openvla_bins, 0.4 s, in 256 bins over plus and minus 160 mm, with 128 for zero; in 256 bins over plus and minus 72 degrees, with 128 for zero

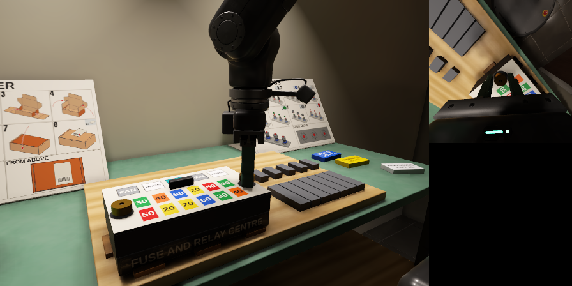R 59 58 453, 0 97 25, -14 25 -96, 33. Camera 270, 0 -97 -25

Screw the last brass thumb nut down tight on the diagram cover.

128 128 128 128 42 106 77
